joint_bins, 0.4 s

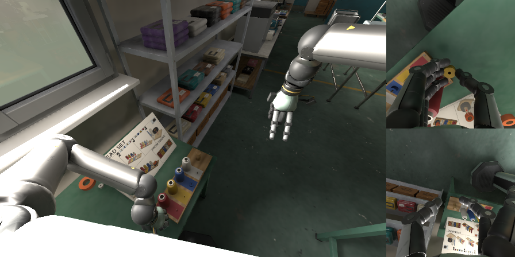R joints 120 32 -123 85 -74 25 -40, 607 -249 1221, 3 0 -100, -100 0 -3, 34, tips 0 -27 145, 23 103 129, 0 25 147, -23 102 130. L joints 58 44 -115 132 -68 -48 113, 207 184 902, -1 0 -100, -49 87 1, 20, tips 0 17 145, 23 -10 145, 0 -20 147, -23 -10 145. Torso joints 924. Base. Camera 133 13 1648, 65 11 -75, 16 -99 0

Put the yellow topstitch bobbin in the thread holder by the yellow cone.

128 128 128 128 128 128 128 68 128 128 128 128 128 128 128 128 128 128 128 128 145 87 132 102 119 155 151 9 128 127 128 128 128 128 128 128 128 128 128 128 128 128 128 128
